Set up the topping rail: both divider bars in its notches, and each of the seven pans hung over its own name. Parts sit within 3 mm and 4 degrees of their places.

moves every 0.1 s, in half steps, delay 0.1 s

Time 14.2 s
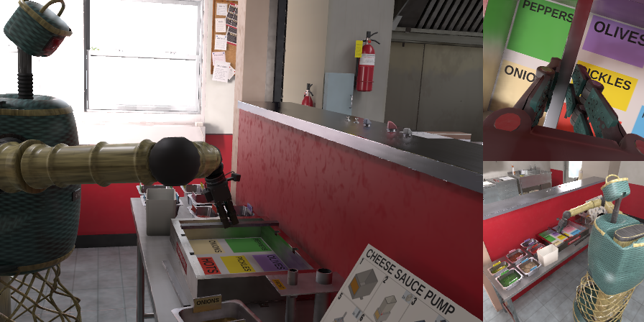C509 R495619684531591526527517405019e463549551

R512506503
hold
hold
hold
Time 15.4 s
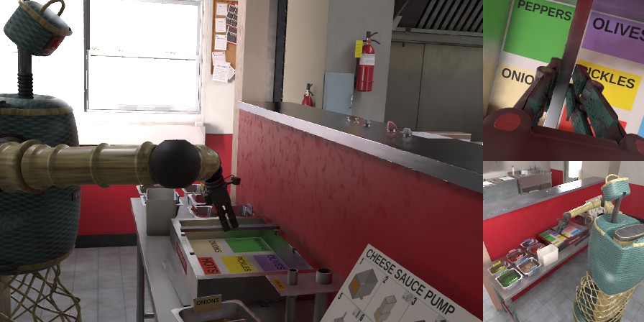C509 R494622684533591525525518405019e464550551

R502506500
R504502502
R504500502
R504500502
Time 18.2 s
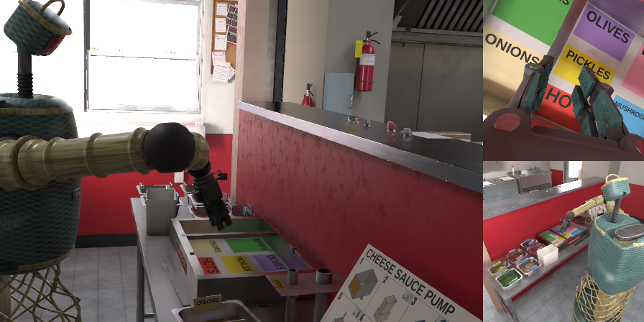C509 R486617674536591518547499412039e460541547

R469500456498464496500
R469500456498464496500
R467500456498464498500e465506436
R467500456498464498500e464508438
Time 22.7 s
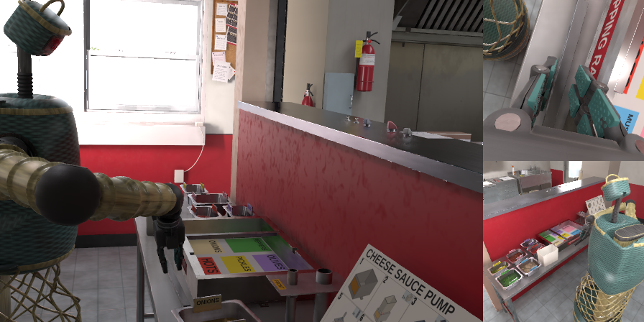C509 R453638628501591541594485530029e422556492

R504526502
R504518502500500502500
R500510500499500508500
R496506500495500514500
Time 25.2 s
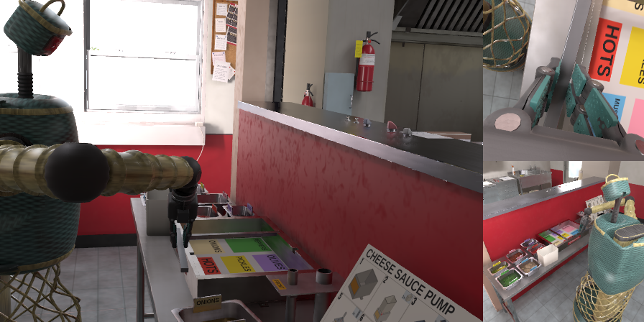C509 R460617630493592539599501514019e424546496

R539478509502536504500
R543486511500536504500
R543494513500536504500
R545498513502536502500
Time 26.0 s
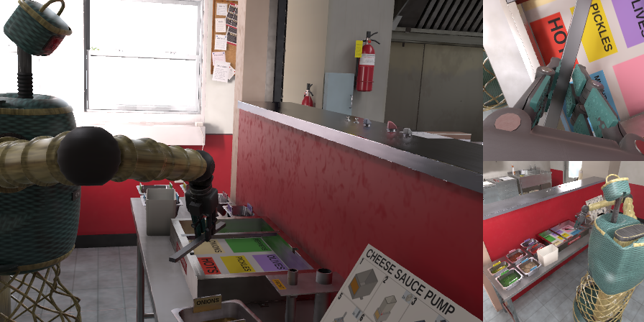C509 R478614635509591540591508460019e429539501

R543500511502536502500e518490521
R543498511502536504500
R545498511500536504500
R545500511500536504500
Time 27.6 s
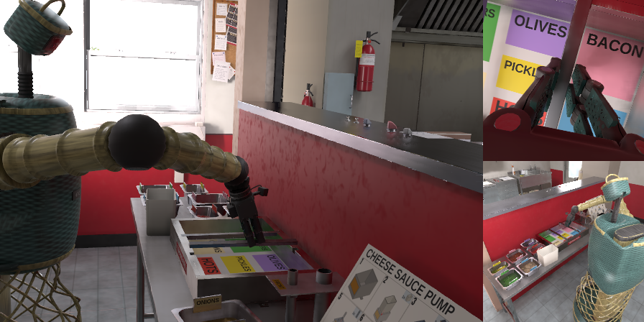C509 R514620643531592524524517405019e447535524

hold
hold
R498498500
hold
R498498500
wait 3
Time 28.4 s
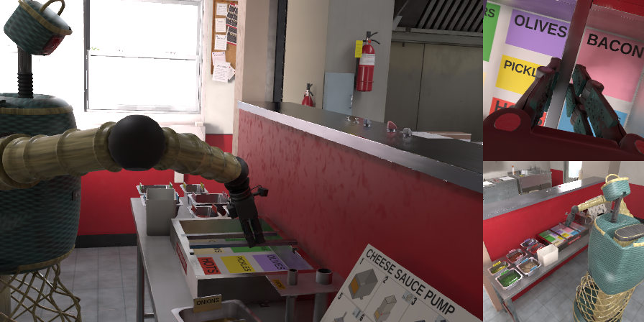C509 R514620643531592525525517405019e447535524

R500508502
R500516502
R500518502500502500500
R500512500
R500506500
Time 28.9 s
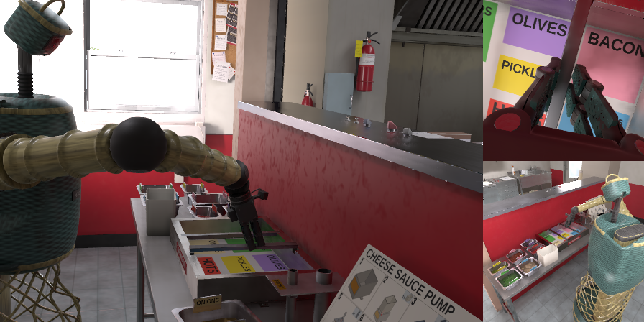C509 R514623643532592525524517404019e447536524

R502502502
R504500502
R504498502
R502500500500500498500
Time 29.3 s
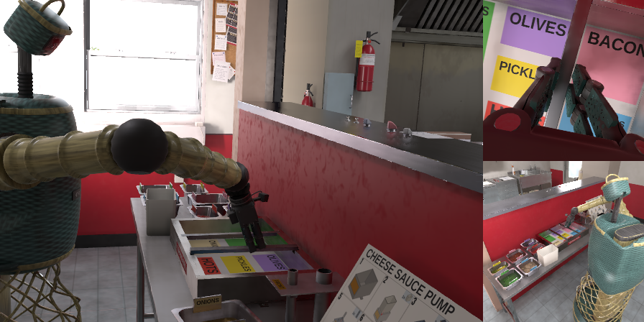C509 R514624643532592524524517404019e448537524

R498502498
R498502496
R498500496
R498504500492500497500
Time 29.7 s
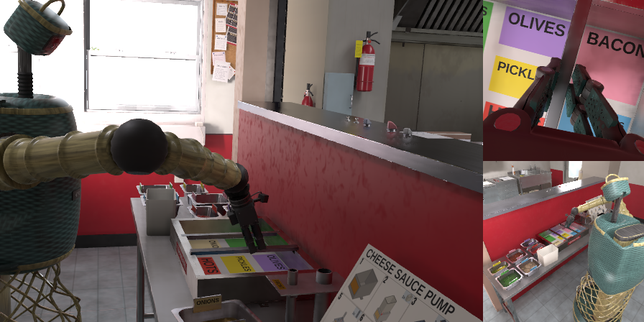C509 R515625643533591524524517404019e448537524

R498506504482500495500
R498508506477500494500
R498508506480500495500
R496504504486500497500
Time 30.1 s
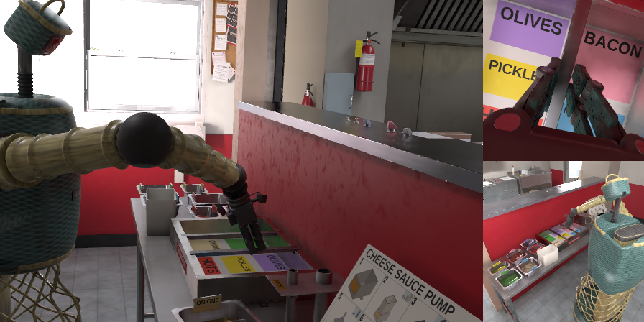C509 R514626643536592515525506403019e450534530

R498502502494500498519
hold
hold
hold
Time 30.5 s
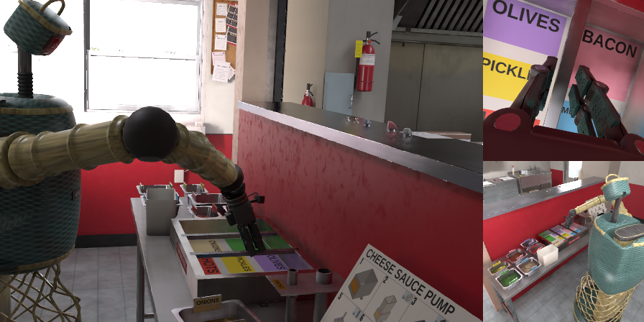C509 R514627644537592509525500403039e452532534

R500500502
hold
hold
hold
R498478496
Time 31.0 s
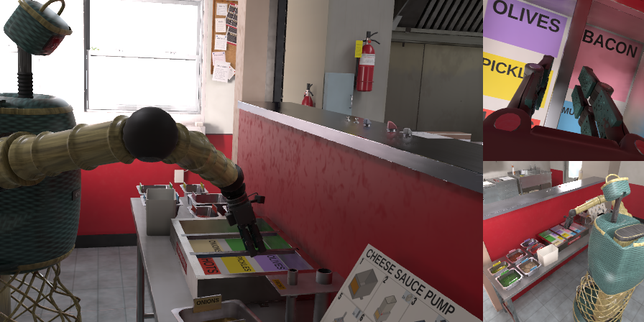C509 R514627644537592509525500403039e452532534

R495458490
R490444471500498500500e471478464
R482446447
R472462422502496500500
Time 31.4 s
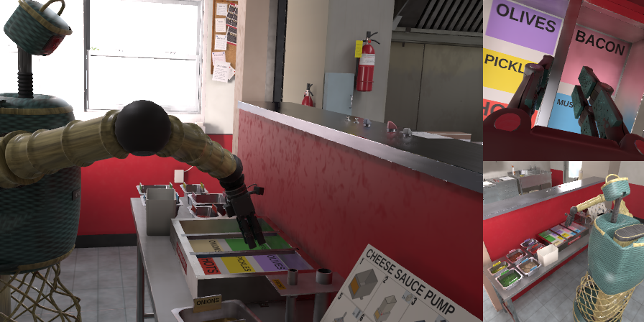C509 R512618639537592509525500403039e449528530

R467482408500494500483
R465494400500492500500
R465498400500492500500e423516407
R465500398500494500500
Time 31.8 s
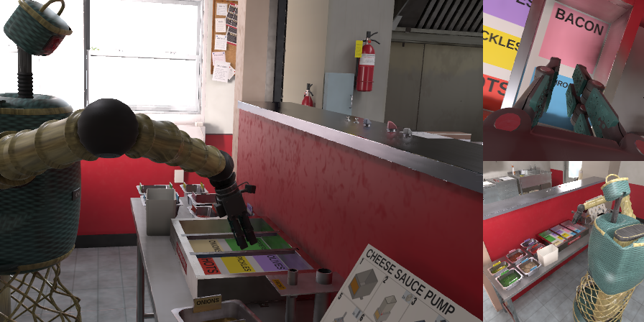C509 R505615619537592512530500405022e435527512

R465500398500494500500
R465500400500494500500
R465502402498494500500
R465500402498494500500e407530430
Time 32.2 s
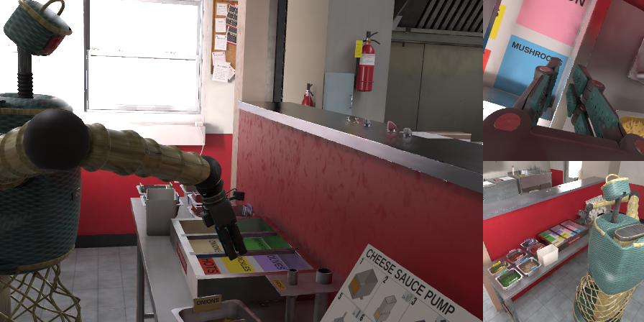C509 R498615597537592514534500406022e416531493

R465500400500494500500
R465502398500494500500
R465502400500494500500
R467504406498494500500
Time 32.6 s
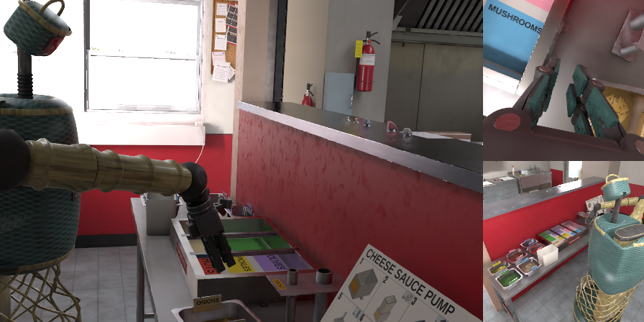C509 R490615575537591516539500408022e394538478

R468506412498494500500
R473506424
R478508437
R485510459
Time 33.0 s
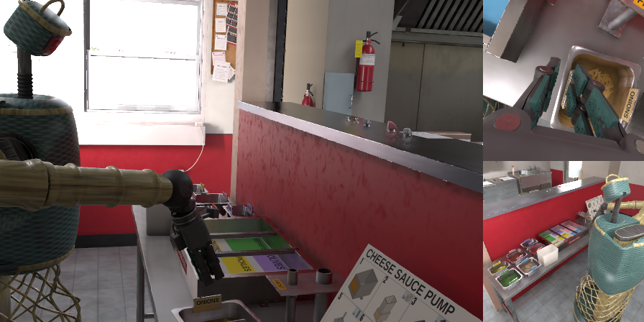C509 R484616557537591517542500409022e374546470

R492508476
R497504490
hold
hold
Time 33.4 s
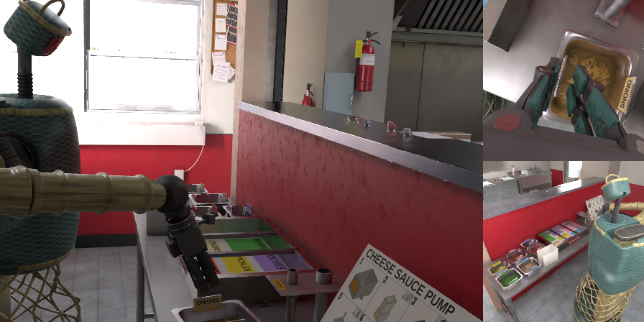C509 R482618552537591516542499409022e368549468

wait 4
R500498502
hold
hold
R500500502
R500502502
R500516502
R498532502
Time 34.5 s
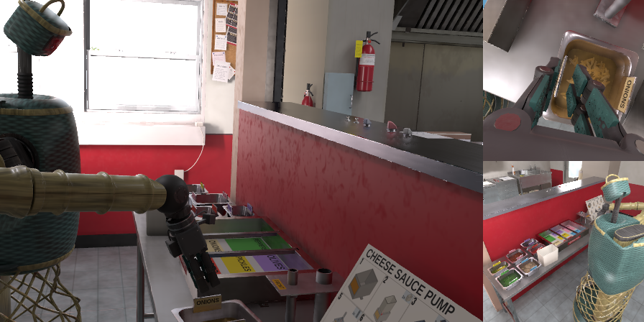C509 R482618552537591516542499409022e368549468

R498540502502498502500
R500536504
R502526502500500500500
R500518502
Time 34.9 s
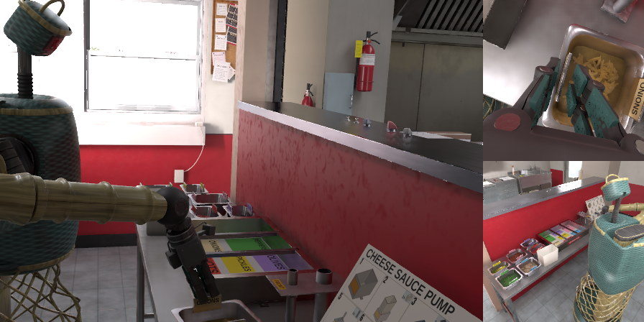C509 R482625553536592518543501410022e370550468

hold
hold
hold
R500500502500500500478
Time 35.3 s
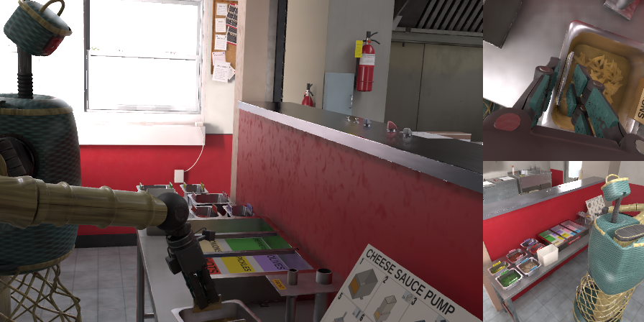C509 R482628553536592517542500409022e370550468

hold
hold
hold
hold
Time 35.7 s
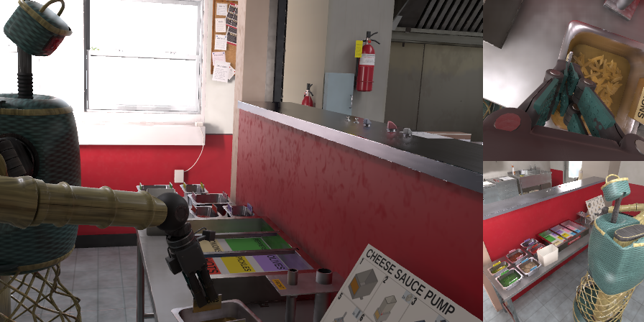C509 R482628553536592517542500409004e370550468

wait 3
R500482502e496502498
R498460506e494496498
R497434520e498486500
R495416538
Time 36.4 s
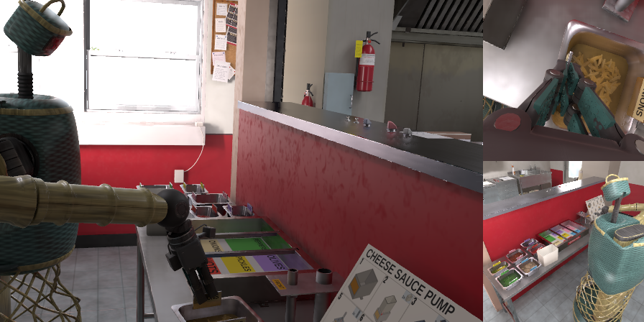C509 R482625553536592518542501409004e370550468

R490412561
R486420579498496498500
R482438589498488498500
R483452597498480496500
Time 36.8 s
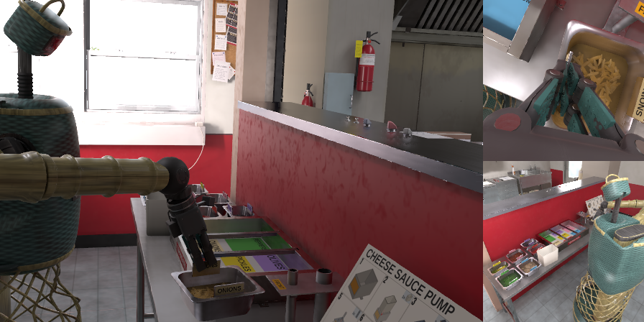C509 R480608565535592518543501410004e375543470

R483462601500472496500
R479470604500466498500e560470530
R479476604498462498500
R479480606498462496500
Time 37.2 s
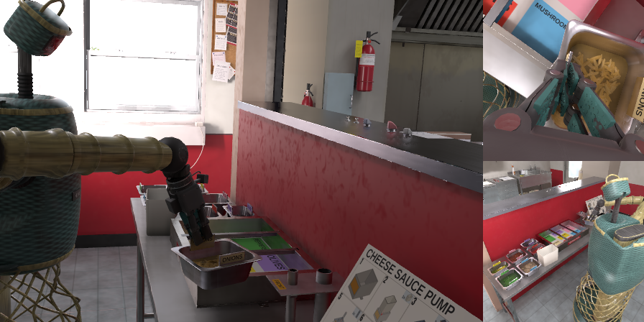C509 R476600586532591525559501419004e386535476

R480484608498464496500
R479488606498464496500
R479490606500462496500
R481494606500462498500e578480555
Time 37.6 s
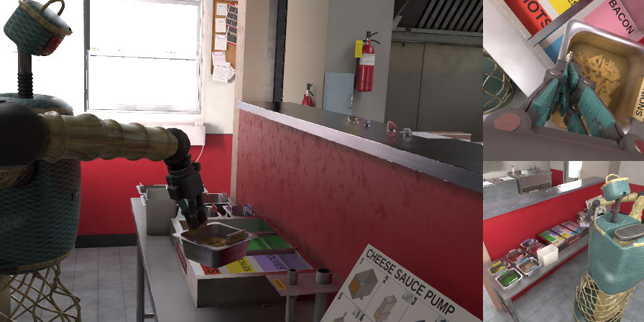C509 R472597608525591531579499439004e401527485

R481496606498464498500
R481496606500464496500
R480496608500464496500
R477498606500464496500
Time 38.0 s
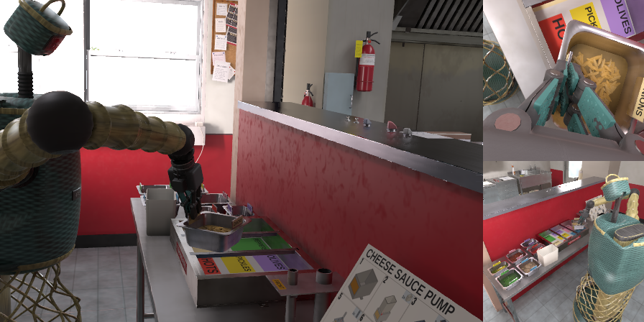C509 R468597631516591537593498463004e419523498

R479498606500462496500e576494581
R479498606500462496500e574498583
R479496606500464496500e570498587
R481496606500464496500
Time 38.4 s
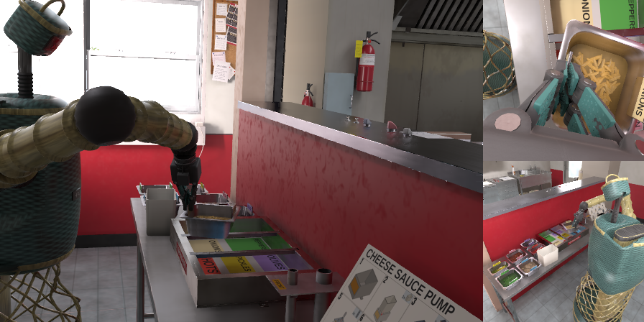C509 R463597654506592540599498490004e435521515

R479498606500464496500
R481498606502466496500
R481500604502476496500
R483504599502484496500
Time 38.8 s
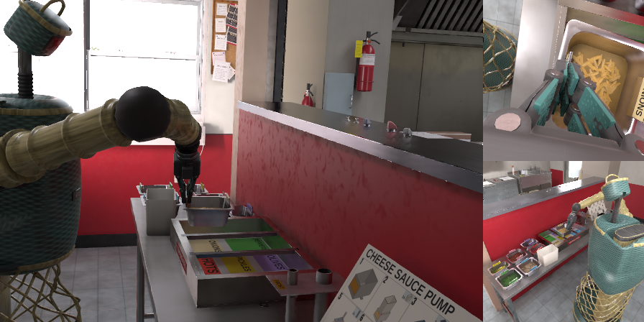C509 R458597676496592540599497517004e449521536

R484526583
R488548561
R494560532
R499558512
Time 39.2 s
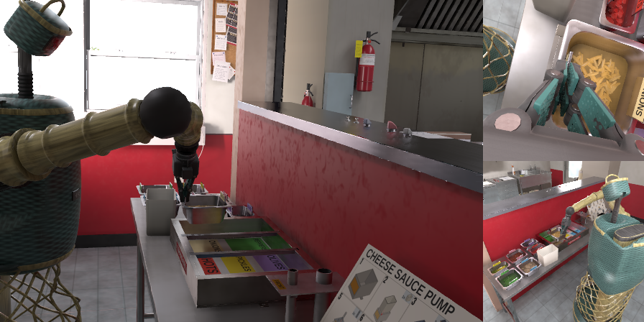C509 R455603694494592539597496524004e458522554

R500544502
R502528498
R502512498
hold
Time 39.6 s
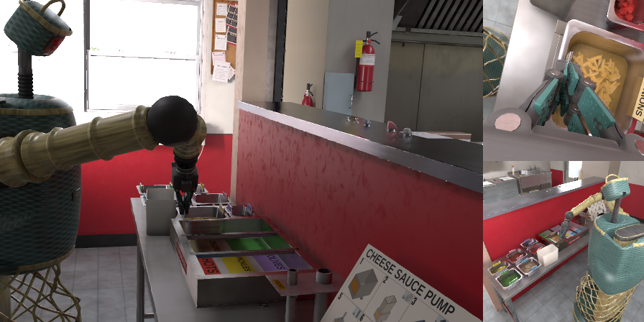C509 R455613696494592540597496524004e460527558

hold
hold
R500516500
R500532500
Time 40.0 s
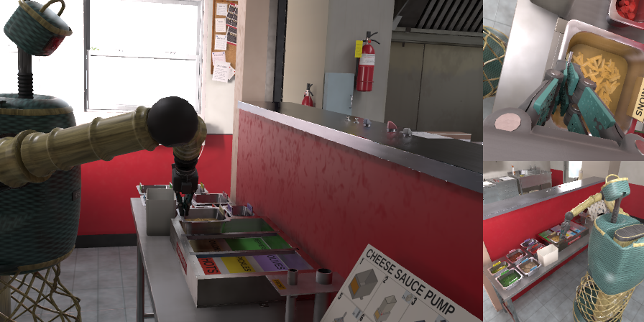C509 R455614696494592540597496524004e461527558

R500536500
R500528498
R500520498500498498500
R500512500
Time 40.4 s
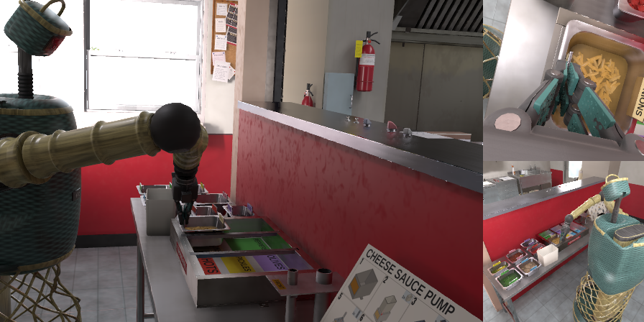C509 R455622696494592540597496524004e462531559

R500506500
R500504500502500498515
R500502500
hold
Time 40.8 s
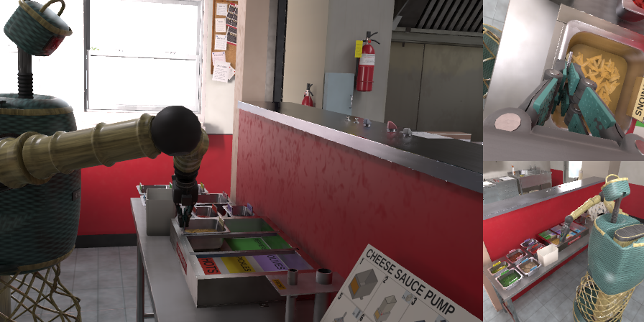C509 R455623696494591540597496524013e463532559

hold
hold
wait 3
R498502500
hold
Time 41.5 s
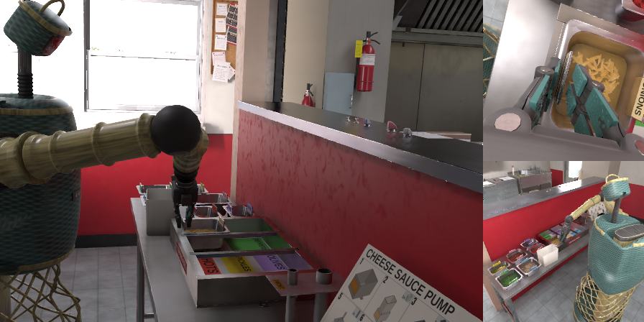C509 R455624696494591540597495524021e462532559

hold
R500502500
hold
R500500500
R500486500
